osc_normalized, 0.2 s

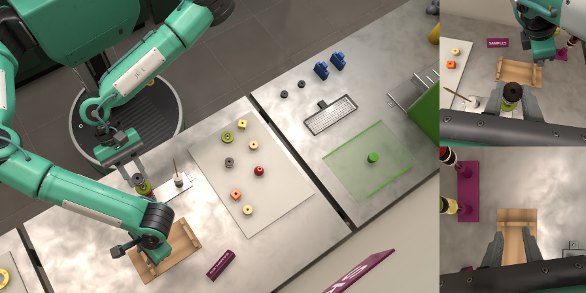R 755 -267 912, 2 -34 -94, -100 -8 1, 30. L 611 -168 1034, 70 -7 -71, -10 -99 -1, 28. Base. Camera 956 -197 1936, -29 26 -92, 63 78 2

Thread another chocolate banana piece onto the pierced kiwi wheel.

[0.000, 0.000, 0.000, 0.000, 0.000, 0.000, 0.46, 0.000, 0.002, -0.124, 0.000, 0.000, 0.000, 0.51, 0.000, 0.000, 0.000]
